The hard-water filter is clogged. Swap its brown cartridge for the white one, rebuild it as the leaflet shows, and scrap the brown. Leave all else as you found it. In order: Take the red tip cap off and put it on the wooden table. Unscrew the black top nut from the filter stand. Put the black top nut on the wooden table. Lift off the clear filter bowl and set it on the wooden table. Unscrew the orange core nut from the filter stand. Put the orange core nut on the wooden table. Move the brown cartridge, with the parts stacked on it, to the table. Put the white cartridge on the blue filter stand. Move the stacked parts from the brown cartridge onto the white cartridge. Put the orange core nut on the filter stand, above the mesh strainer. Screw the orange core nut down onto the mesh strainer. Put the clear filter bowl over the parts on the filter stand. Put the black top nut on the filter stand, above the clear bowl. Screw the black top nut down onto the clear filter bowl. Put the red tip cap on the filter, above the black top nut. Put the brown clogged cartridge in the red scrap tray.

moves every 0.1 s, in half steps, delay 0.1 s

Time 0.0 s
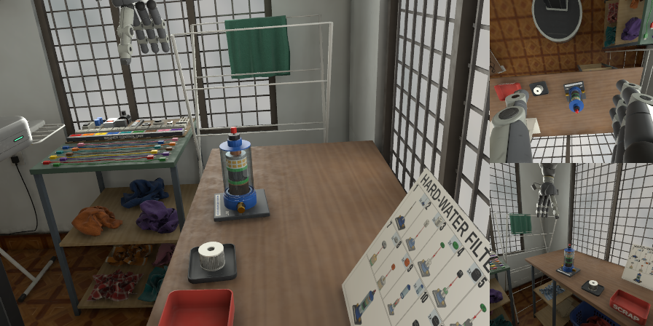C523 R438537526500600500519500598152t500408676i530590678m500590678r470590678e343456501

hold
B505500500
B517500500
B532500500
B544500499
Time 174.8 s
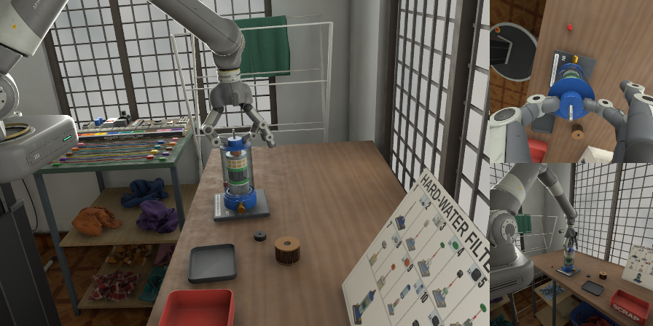C523 R492604526500600500597500523036t500469657i530595676m500528660r470595676e412477521

R500472500t500496500m500503500
R500448500t500494501i500508496m500506500r500508496
R499442498t500496500i500517491r500517491
R501452497500502500500i500517490r500522486
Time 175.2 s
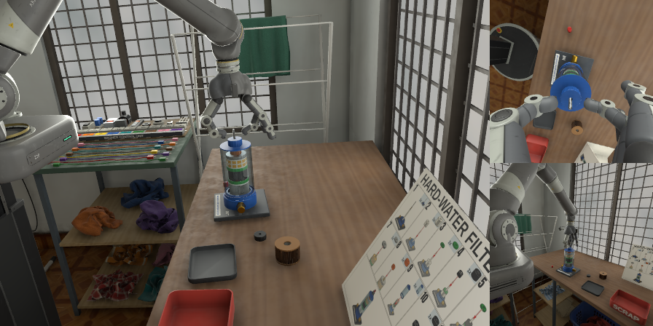C523 R492595526500600500597500523046t500464658i530604672m500533660r470603672e408473520

R504482488500504500500t500499500i500516489r500516489
R508512471500506500500i500513490r500513490
R514544451501508502500i500510492
R519566436500512500500i500506495r500505496
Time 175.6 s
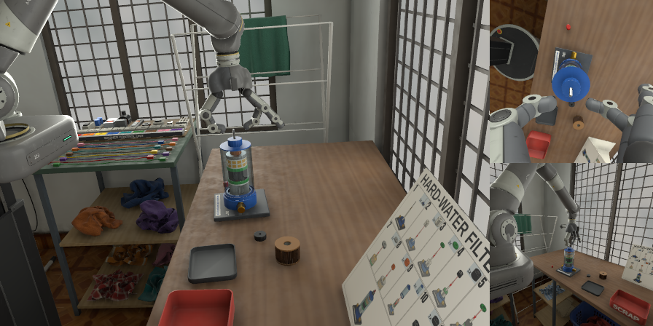C523 R493596520500600500598500519048t500463658i530621660m500534660r470622659e410474518

R522580429500514500500
R520584428500512500500r500501499
R520586428500512500500i500501499
R520588428501514497500
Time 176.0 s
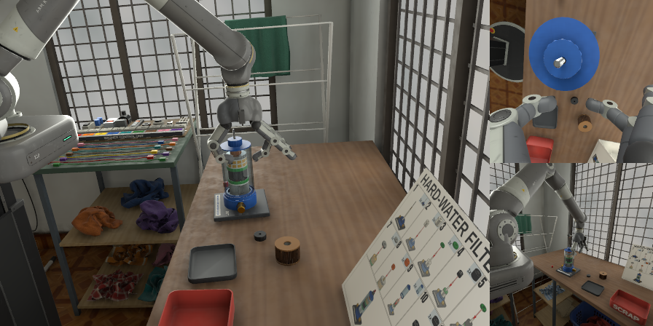C523 R498615504499600500600501509048t500463658i530624657m500535660r470624658e422484514

R522588429501514497500e553554478
R520588431499512498500
R519586433499512498500
R517580442501510497500
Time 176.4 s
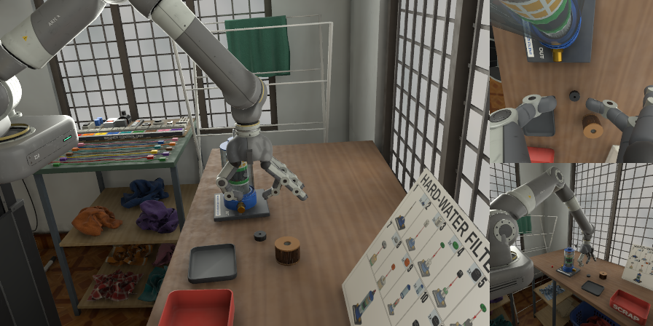C523 R502635489499600500600501499048t500463658i530625657m500535660r470624657e434497508

R511562458501508497500
R507544477
R503522493
hold
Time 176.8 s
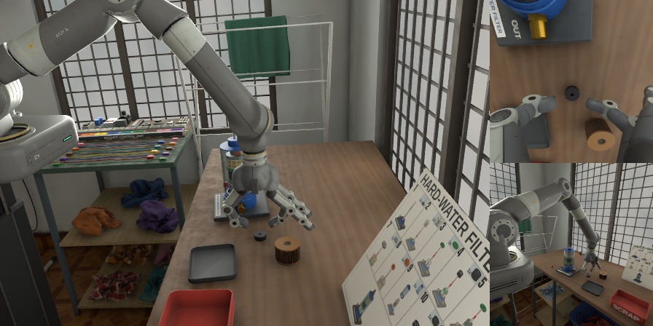C523 R504645483500600500600500495048t500463658i530625657m500535660r470624657e439504504

R499498498
hold
R500504500500502500500t500503500m500497500
R502520499t500502500i500499501m500497499r500499500
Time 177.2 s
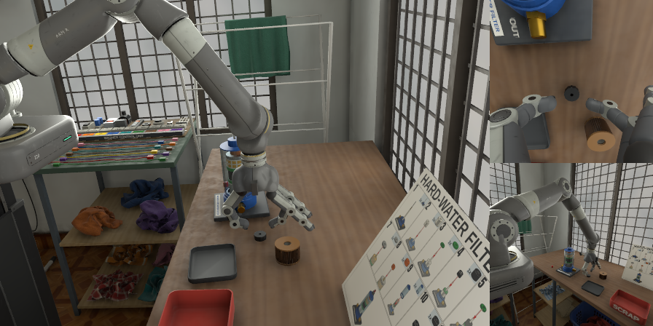C523 R504645483500600500600500495047t500464658i530625657m500534660r470624657e439504504

R503536498t500502500i500501500m500497500r500501500
R503536498i500499501m500497499r500500501
R500526500t500505499i500495505m500492498r500496503
R499512503t500501500i500500499m500500501r500500501
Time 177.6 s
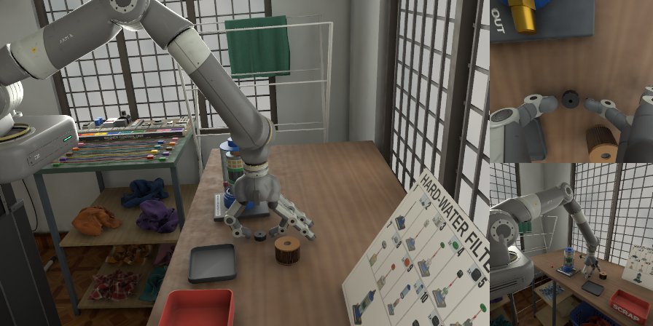C523 R504653482500600500600500495040t500466658i530622659m500529659r470624658e442510503

Ri500503497r500502498
R500500500m500504501r500503497
Rr500504496
Rt500505500m500496500r500503497
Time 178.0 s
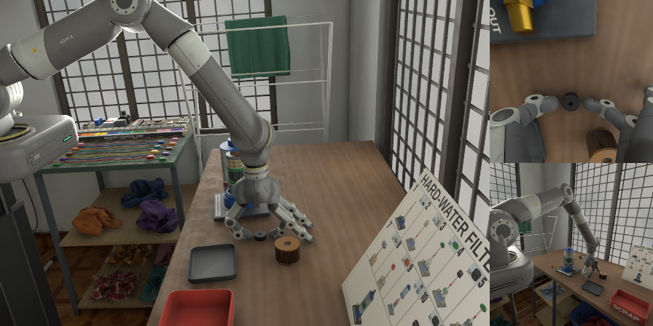C523 R504653482500600500600500495041t500467658i530625657m500531660r470621660e442510503

Rt500506500
Rm500495500
Rt500504500m500495500
Rm500495500
